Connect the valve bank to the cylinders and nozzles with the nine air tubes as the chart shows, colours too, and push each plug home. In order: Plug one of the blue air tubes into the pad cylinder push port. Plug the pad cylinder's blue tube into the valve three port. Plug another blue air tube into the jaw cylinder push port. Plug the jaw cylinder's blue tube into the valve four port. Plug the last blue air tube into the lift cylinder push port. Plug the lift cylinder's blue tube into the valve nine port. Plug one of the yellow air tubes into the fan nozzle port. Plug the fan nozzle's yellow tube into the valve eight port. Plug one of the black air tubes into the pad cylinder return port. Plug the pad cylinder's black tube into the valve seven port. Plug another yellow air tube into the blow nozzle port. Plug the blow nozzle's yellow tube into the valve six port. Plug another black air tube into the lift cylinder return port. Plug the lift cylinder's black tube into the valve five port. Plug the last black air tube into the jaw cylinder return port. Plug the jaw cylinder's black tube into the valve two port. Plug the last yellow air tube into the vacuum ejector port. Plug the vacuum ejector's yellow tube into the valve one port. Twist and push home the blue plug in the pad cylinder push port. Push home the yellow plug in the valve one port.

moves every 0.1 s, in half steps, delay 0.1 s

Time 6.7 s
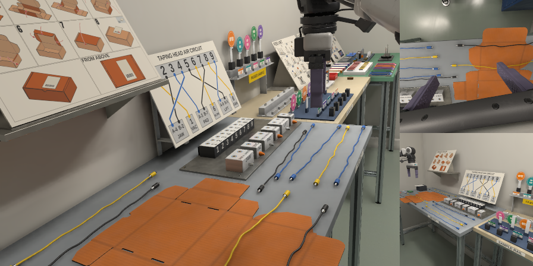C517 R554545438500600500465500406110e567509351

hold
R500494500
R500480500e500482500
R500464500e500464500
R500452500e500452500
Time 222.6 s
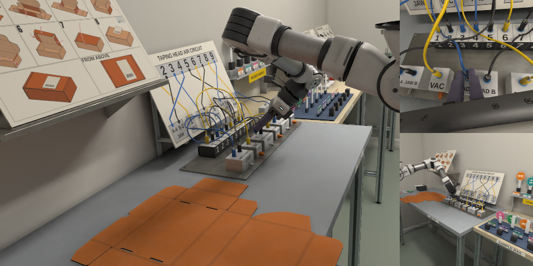C517 R537593548434570527538500592010e521510472

R497500499502578499500e444506396
R500498500502578499500e445510386
R500498500500578500500
R499498498500576500500e463516385
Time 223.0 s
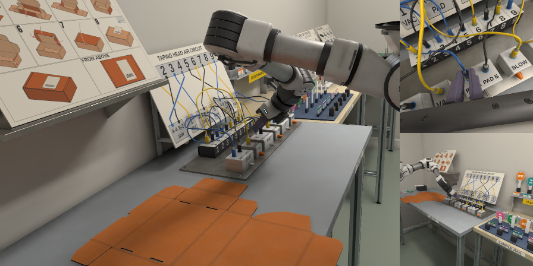C517 R537593547459571557581500558010e511510450

R499500498502562499500
R498500501502544499500
R498500501502524499500
hold
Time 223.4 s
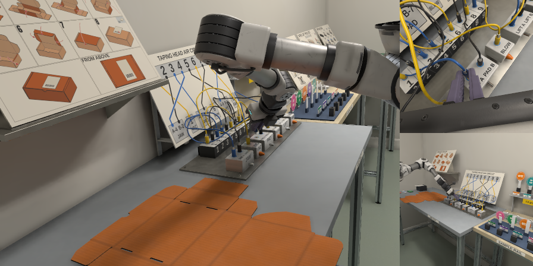C517 R537593547480570568596500528010e507511436

R500500500
hold
hold
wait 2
R500504500501500502500
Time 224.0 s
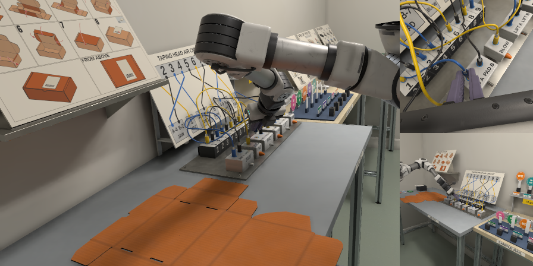C517 R537593547481570568596499528010e507512436

R503508501502500503500
R503516501504500502500
R503522501
R500528500
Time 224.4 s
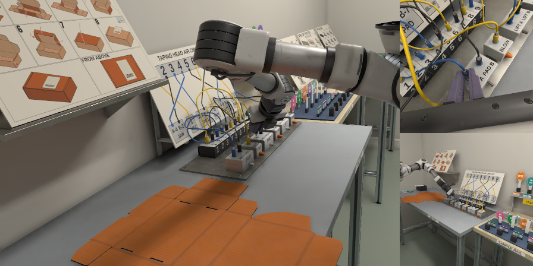C517 R537596547480569570596500528010e506516436

R500528500
R500532500e497520506
R500532500
R500526500
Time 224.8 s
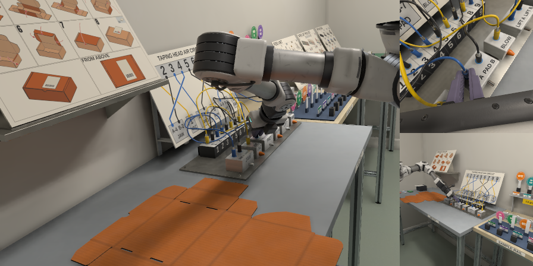C517 R537598547479567571596501528010e505520436

R500524500
R500512500
R500500500
R500498500
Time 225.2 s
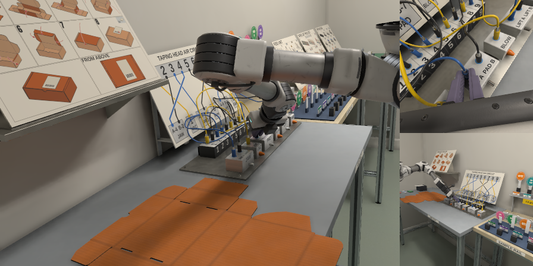C517 R537598547479568570596500528010e505519436

hold
hold
R500496500500500500510
hold
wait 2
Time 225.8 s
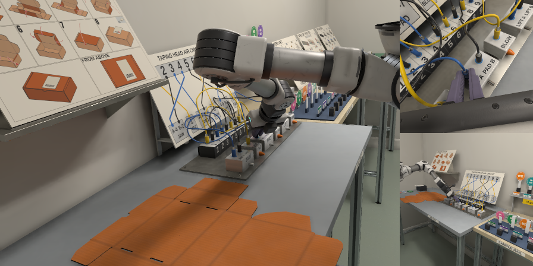C517 R537598547480569569596500528013e506518437

hold
R500502500
R502498496
R503490489
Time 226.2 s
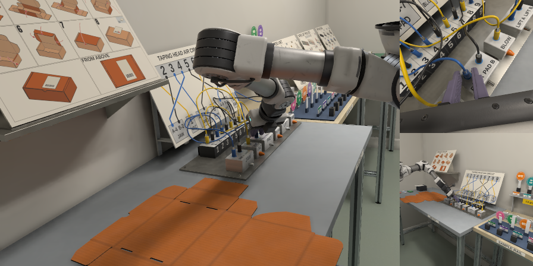C517 R538597547480569570596500528020e506518436

R506472475
R511452459e502474455
R513430444e504472431
R513414432e508470410
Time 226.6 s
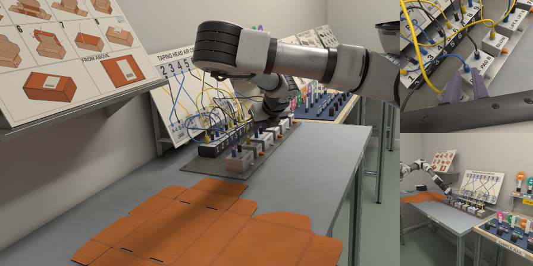C517 R540586538480569570596500528020e506513427

R502410427e512476393
R482414425e520478379
R456428424498502501500e526496367
R433444428e539494368
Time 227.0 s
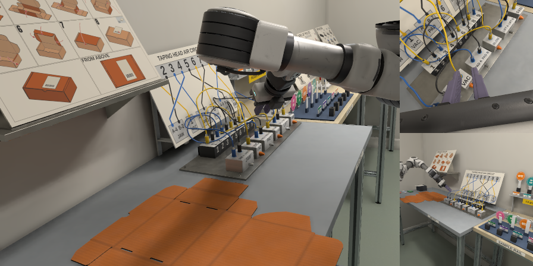C517 R536570524480569569596500528020e510509403

R412460445497504499500e537508388
R399476471e523522424
R394494502499502498500
R394508529499502498500
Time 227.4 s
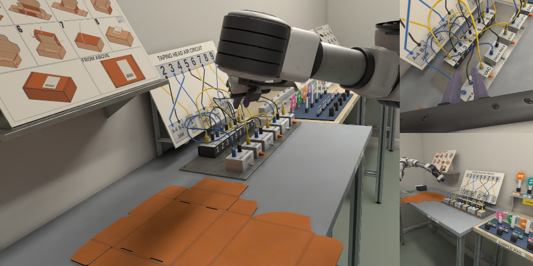C517 R514565518482570569597500526020e515512387

R409524546
R432544549
R455558545
R476566537
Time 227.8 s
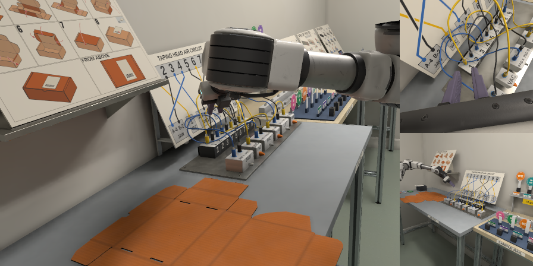C517 R502573527483571569597500525020e510518396

R489558529
R496542521
R499524510
R499510503
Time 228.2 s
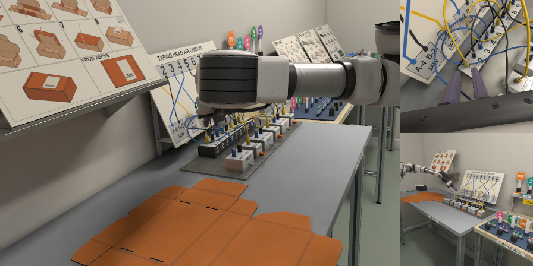C517 R500582531482571569597500525020e507525401

hold
hold
hold
R498514508
R495530519
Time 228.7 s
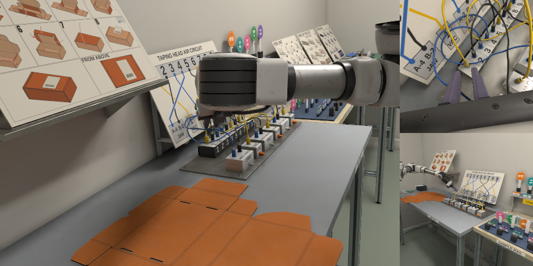C517 R500584532482570569597500525020e507526402

R491548533498502501500
R488556539
R489552537e489530541
R490540531
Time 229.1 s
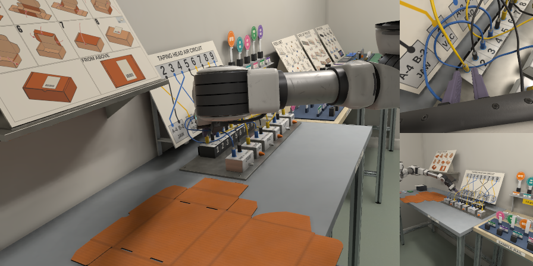C517 R498594539483571568597501524020e504532410

R494524522
R496518514
R497506506
hold
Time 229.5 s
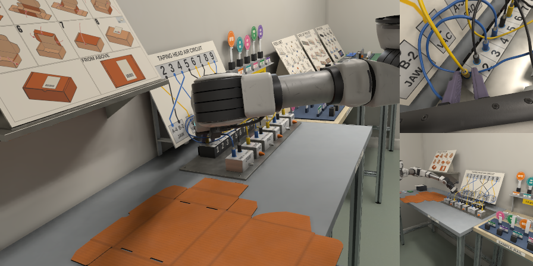C517 R497598542483571568597501524020e504535413

hold
R500500500500500500480
hold
hold
hold
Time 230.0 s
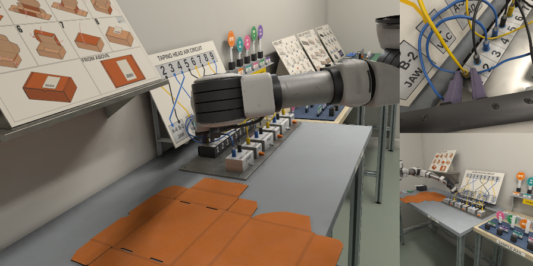C517 R497598542482571568597501524011e504535413

hold
hold
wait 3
R500496500
R500494500501498497500
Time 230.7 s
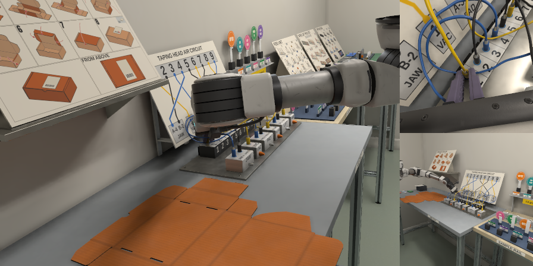C517 R497598542483571568597501524011e504535413

R500490500
R500484500
R502482499
R500488500
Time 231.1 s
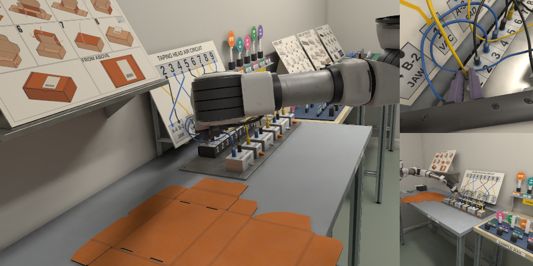C517 R497595542483571568597500525011e504534413

hold
hold
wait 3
R502502499
R502506499503500501500
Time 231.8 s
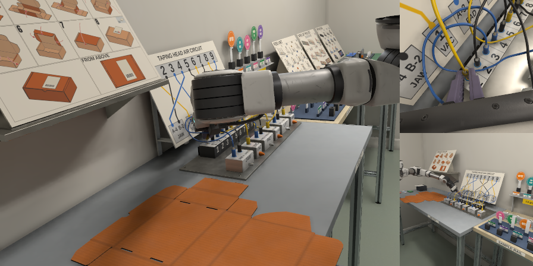C517 R497595542483571568597500525011e504533413

R500514500
R500520500
R500522500
R500526500
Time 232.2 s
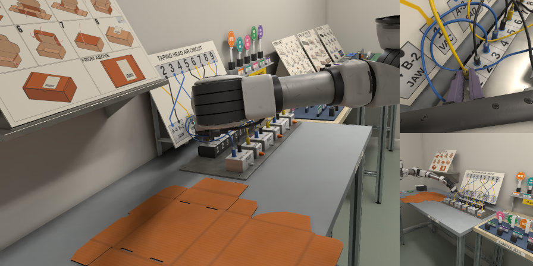C517 R497597542482570570597500525011e504537412

R500530500
R500532500
hold
R502520499
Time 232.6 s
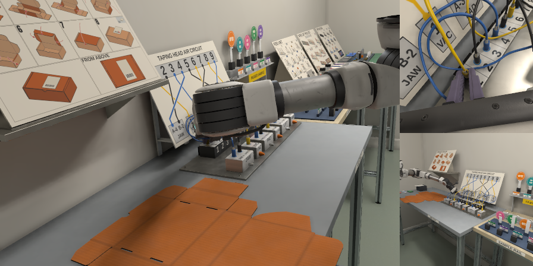C517 R497599542482568571597500525011e504539412

R502510499
R502498499
R502496499
R502494499
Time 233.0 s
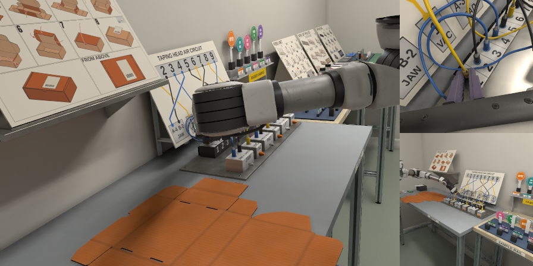C517 R497599542482570570597500525011e504538412

hold
hold
R500500500
hold
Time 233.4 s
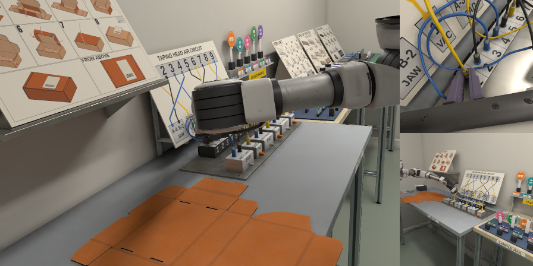C517 R497599542483570569597500525011e504538413

hold
hold
R500500500500500500511
hold
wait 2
